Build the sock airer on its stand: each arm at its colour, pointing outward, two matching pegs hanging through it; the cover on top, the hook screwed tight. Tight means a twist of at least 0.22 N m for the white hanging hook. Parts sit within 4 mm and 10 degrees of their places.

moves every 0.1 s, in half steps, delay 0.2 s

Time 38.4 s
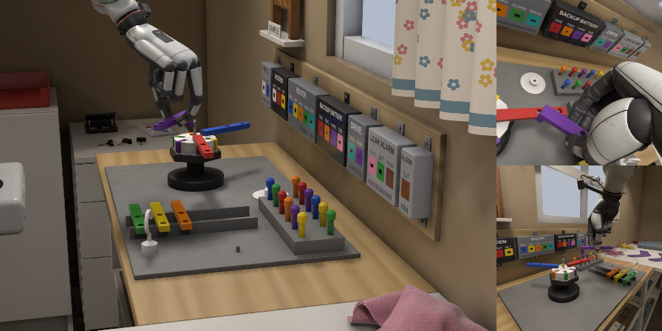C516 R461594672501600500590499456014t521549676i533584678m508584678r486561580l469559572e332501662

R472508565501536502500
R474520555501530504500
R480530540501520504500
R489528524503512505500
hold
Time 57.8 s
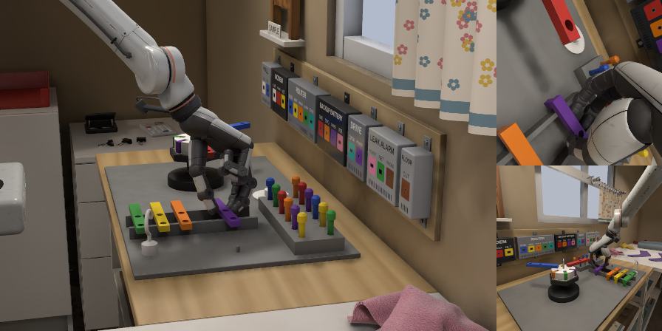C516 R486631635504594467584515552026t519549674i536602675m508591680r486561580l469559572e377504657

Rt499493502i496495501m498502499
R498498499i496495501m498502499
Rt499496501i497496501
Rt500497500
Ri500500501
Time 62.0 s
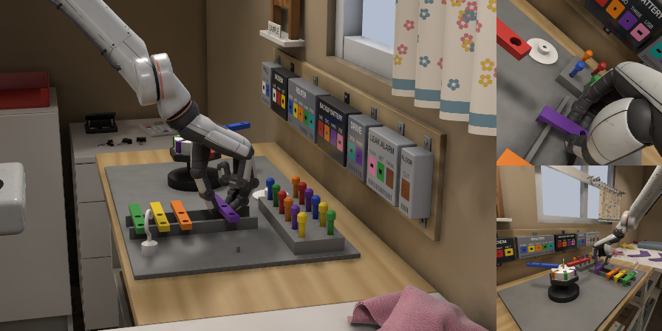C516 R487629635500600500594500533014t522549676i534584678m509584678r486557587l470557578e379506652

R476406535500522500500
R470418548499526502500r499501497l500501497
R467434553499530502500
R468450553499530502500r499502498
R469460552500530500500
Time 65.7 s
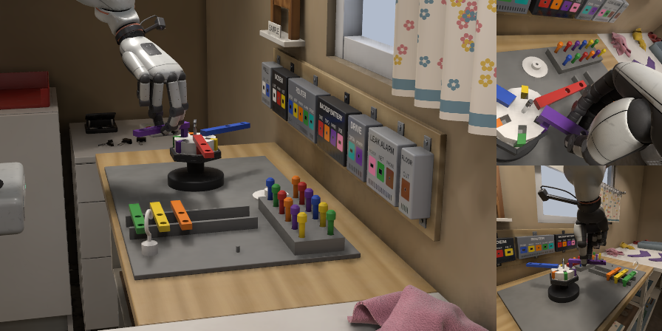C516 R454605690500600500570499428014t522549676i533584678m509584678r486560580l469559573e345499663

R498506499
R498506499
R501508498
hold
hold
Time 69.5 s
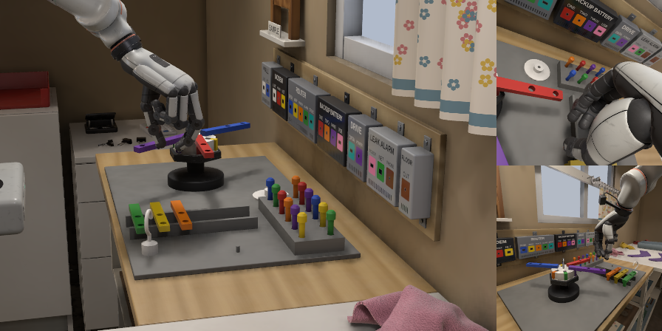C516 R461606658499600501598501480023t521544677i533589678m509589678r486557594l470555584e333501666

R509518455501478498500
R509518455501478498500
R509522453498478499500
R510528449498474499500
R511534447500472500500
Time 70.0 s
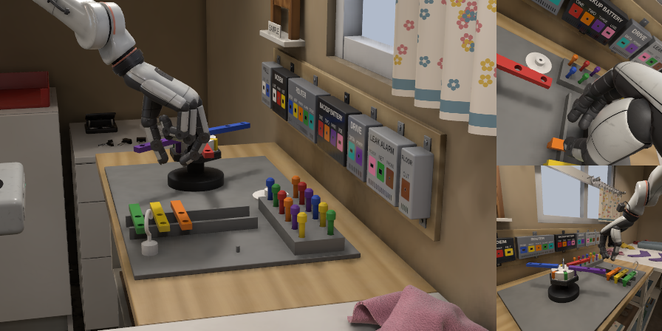C516 R463610645499600501600501501023t521544677i533589678m509589678r486557594l470556584e342500667

R510540451500476500500
R506546462500482500500
R502532480501490498500
R500512492499496498500
hold
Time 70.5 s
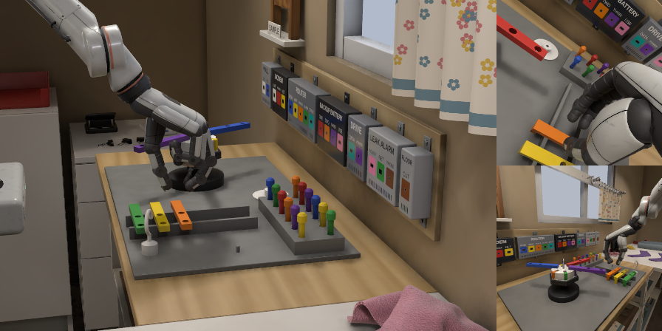C516 R466620633499600501597501522023t521544677i533589678m509589678r486557594l470556584e358500660

hold
hold
R502516501
R504534501
R504538501
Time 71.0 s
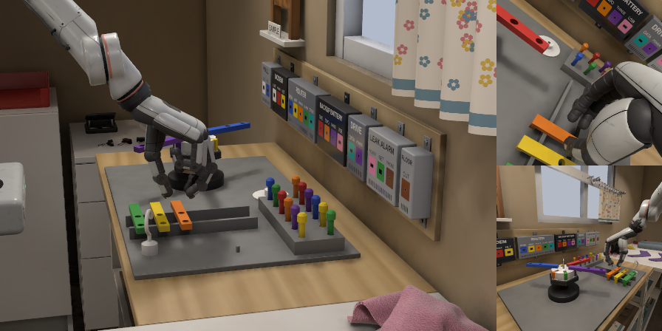C516 R466622632500600500597500524023t521544677i533589678m509589678r486557594l470556584e359500659

R502530501
R500524500
R501518502
R503514503
R504512501
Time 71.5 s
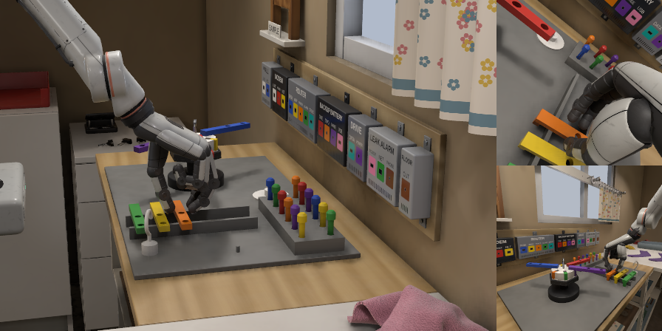C516 R467630632500600500597500524023t521544677i533589678m509589678r486557594l470556584e365501656

R502506501
hold
hold
hold
hold
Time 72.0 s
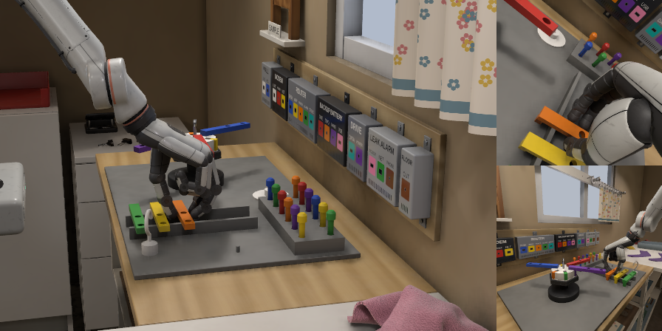C516 R468633632500600500597500524023t521544677i533589678m509589678r486557594l470556584e367502655

Rt500503500i500496500m500497500
Rt500506500i500494500m500495500
Ri500494500m500495500
Rt500501500m500498500
Rt501512496i499494497m500495497r500500498l501500499
Rt502523492i498489496m499490495r500500496l501500496
Rt504533487i497485494m499486493r500500496
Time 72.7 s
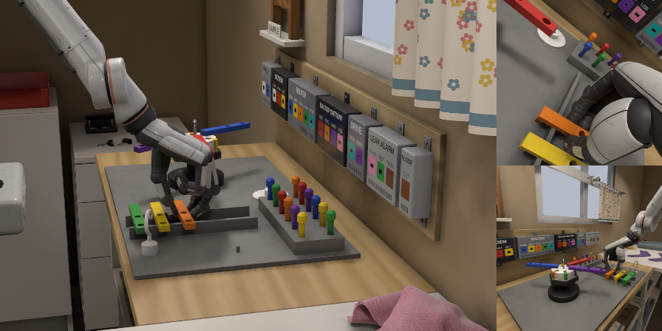C516 R468633632500600500597500524017t521547677i534585679m509585679r486557594l470556584e367502655

Rt503531489r500500496l501501496
R500496500t503530489m499485494r500500496l501501496
R498476501i498484494r500501496
R497456503500502500500r500501496l500501497
R489452509500510500500r500501496l500501497
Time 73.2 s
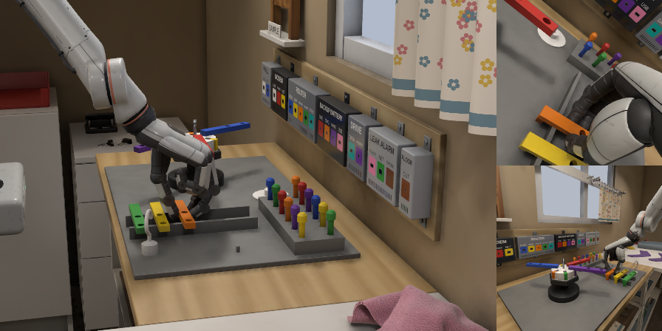C516 R468633632500600500597500524014t521549676i533584678m509585678r486557588l470557579e367502655

R483462516500520500500
R477468523500526500500r500501496l500501497
R474472526499530502500
R476474527499530502500
R481478524500526500500r499502498l500501499
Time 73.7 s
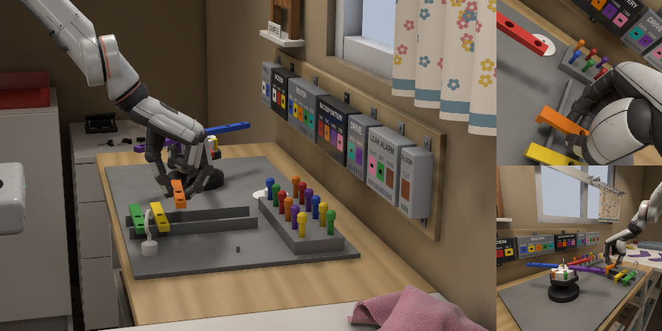C516 R465622635500600500599500511014t521549676i534584678m509585678r486558583l470558574e355500661

R481482522500524500500
R481486522499522502500
R484486520500522500500
R486486521500524500500
R486486521502524501500
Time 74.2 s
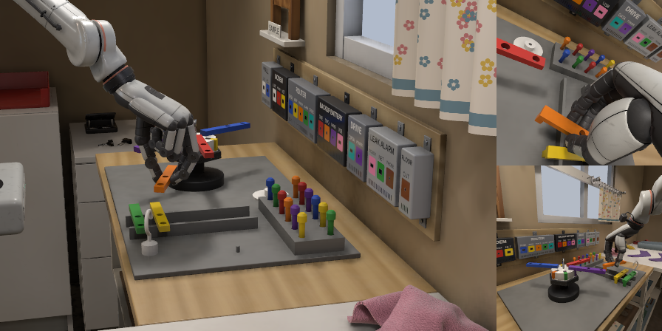C516 R459617642500600500599500486014t521549676i534584678m509585678r486560580l469560572e341500667

R486486521501524502500
R486486521499524502500
R487486525499526502500
R484484529500530500500
R483482533500536500500
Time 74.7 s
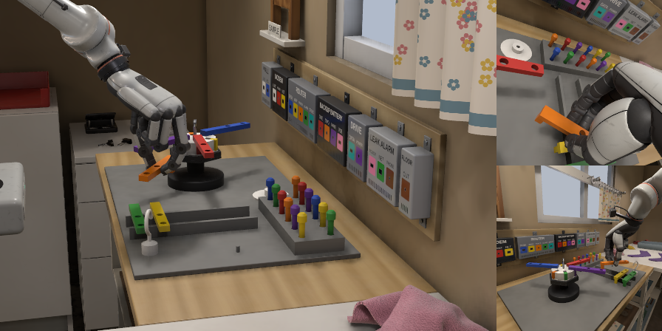C516 R455613647500600501594500465014t521549676i534584678m509585678r486560580l469560572e332501667

R484480535499538502500
R486480536499538502500
R485482537499538502500
R487484538501538502500
R489486539501538502500
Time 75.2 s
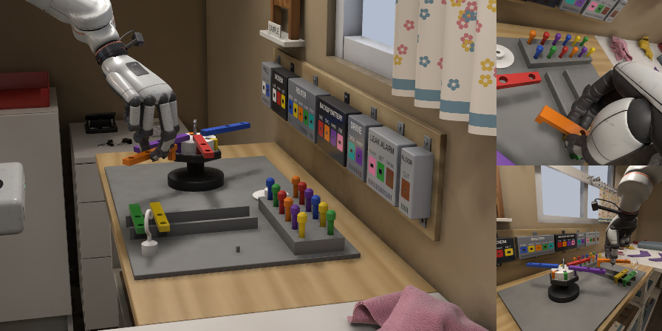C516 R451608656501600500577499436014t521549676i534584678m509585678r486560580l469560572e328502662

R491486539501538502500
R491486539501538502500
R491486539501538504500
R493488540503538505500
R497488541503540503500
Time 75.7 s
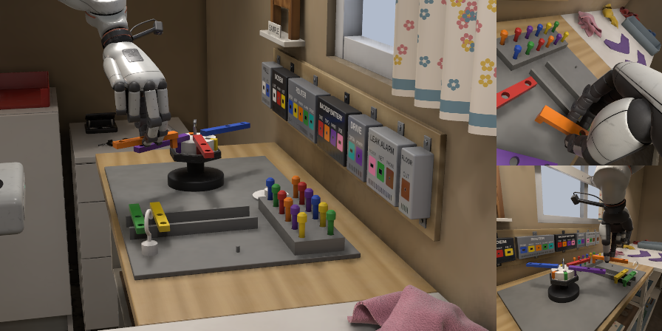C516 R448604666502600500550499413014t521549676i534584678m509585678r486560580l469560572e336500660

R497488541501538502500
R499488541501538504500
R499490541503538505500
R501490542503538503500
R503490542501538502500
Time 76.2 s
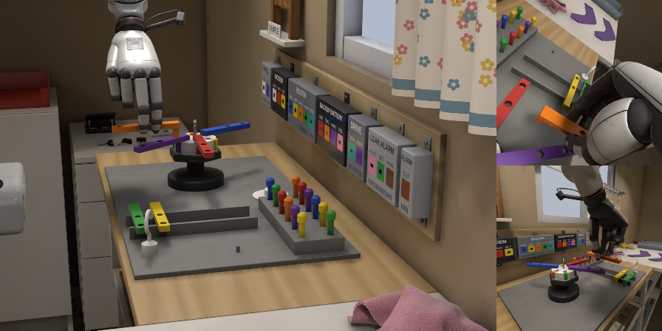C516 R447600677502600499515499401014t521549676i534584678m509585678r486560580l469560572e350499665

R505490543501538502500
R507490543503538503500
R507490543503540503500
R509490544504538501500
R511492543504538501500
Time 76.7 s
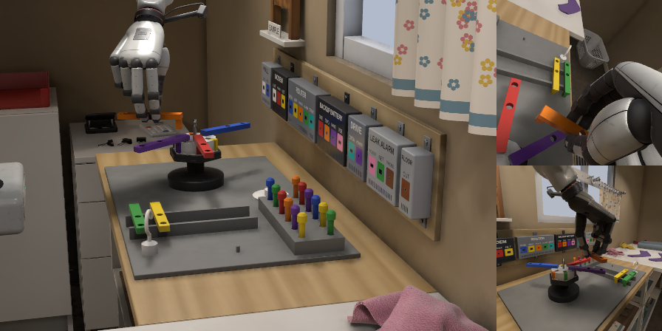C516 R448596688501600499480499402014t521549676i534584678m509585678r486560580l469560572e363501673

R511492543503538503500
R514492546501538502500
R515494544502538501500
R517494544504538501500
R519494545504538501500
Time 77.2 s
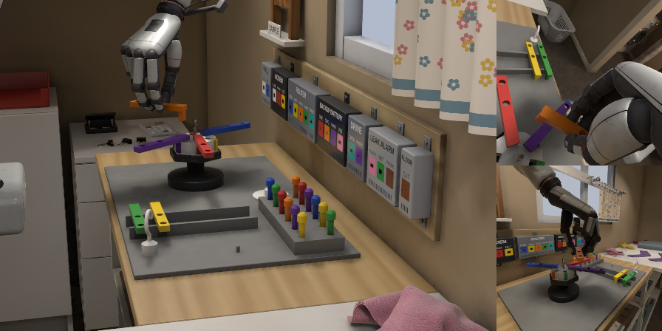C516 R451594700501600499446499416014t521549676i534584678m509585678r486560580l469560572e377506681

R519494545504538501500
R521496545504538501500
R523498544504538499500
R525500544502538499500
R525502544502538501500
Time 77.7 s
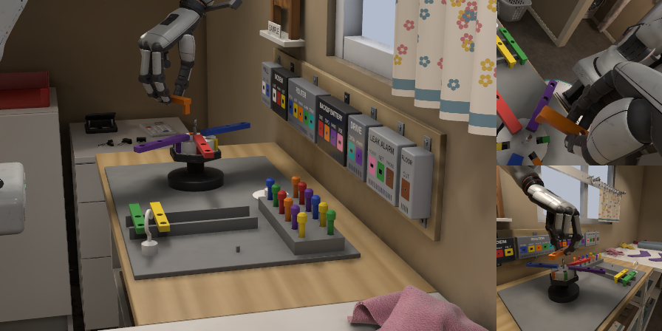C516 R456592713500600499420499440014t521549676i534584678m509585678r486560580l469560572e390513688

R525510544504536501500
R525516538504532499500
R518524526504522499500
R509532513504510499500
R503522503
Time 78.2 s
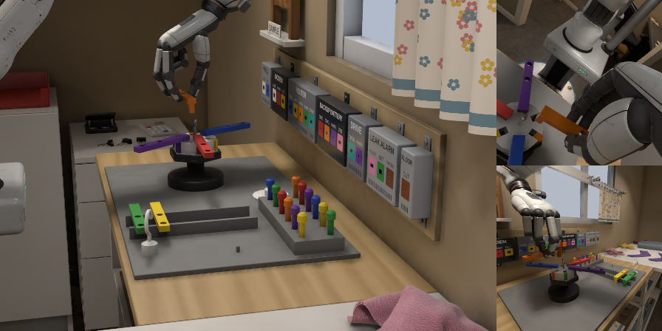C516 R463594725500600498404499471014t521549676i534584678m509585678r486560580l469560572e402523693

hold
R501498498502500499500
Ri497484494m500485492r500501499
R499498498502500499500
hold
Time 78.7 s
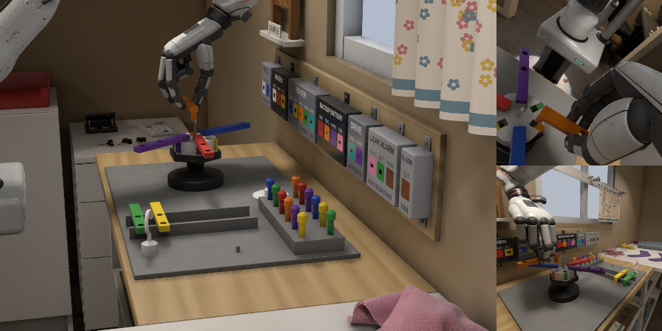C516 R464599727500600499403500476014t521549676i534584678m509585678r486560580l469560572e404525693

hold
hold
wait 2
R497496497
hold
hold
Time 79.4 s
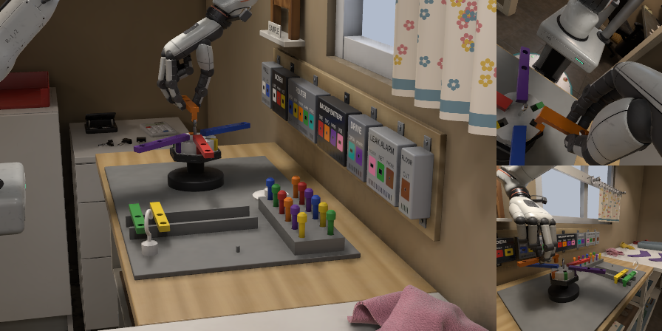C516 R464599727501600500403501476014t521549676i534584678m510585677r486561579l469560572e403524693

hold
R497514495501506502500
R495528495505510504500
R497530495
R499522498t504530489m498485493
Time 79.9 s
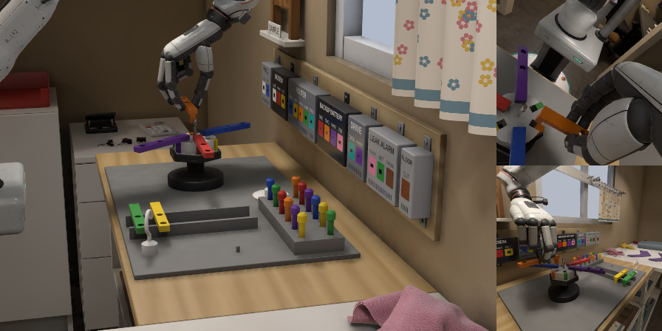C516 R464601726500600501402500479014t521549676i534584678m510585677r486561579l469560572e403524692

R499516498
R499510498
R499506498
R499506498
R499508498
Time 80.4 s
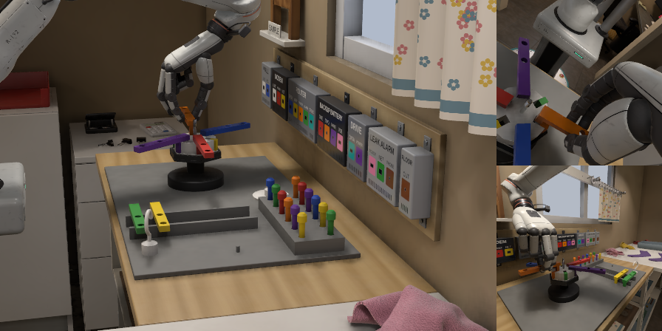C516 R464606726499600502402500480014t522549676i534584678m509584677r486561579l469560572e404525692

R499508498
hold
hold
hold
R497504497503498497500
R495510496
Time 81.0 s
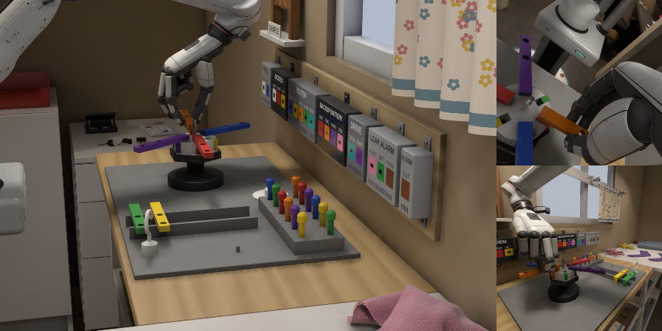C516 R464608726499600502402500480014t522549676i534584678m509584677r486561579l469560572e404525692

R495512496501498496500
R497510497
R499508498
R499508498
hold
